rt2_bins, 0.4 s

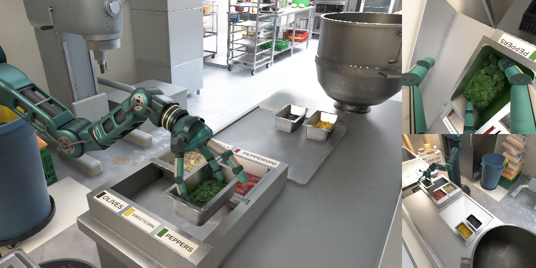R 237 -675 1039, 0 -58 -82, -1 82 -58, 135, tips 0 -80 152, 63 37 156, -64 37 157. Base. Camera -212 -988 1446, 70 55 -46, 61 -79 -1

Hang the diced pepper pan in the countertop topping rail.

0 128 128 128 128 128 128 0 128 128 128 128 128 128 128 128 128 129 128 128
